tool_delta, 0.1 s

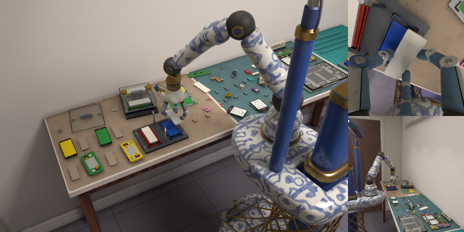R -32 968 1158, 0 100 0, 89 0 46, 46, tips 0 -33 147, 26 16 146, -26 16 146. Base. Camera 1046, -2 64 77, 100 4 0

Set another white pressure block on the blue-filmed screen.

R494480517500501501485t500506499i496495499m505497499 B500500500
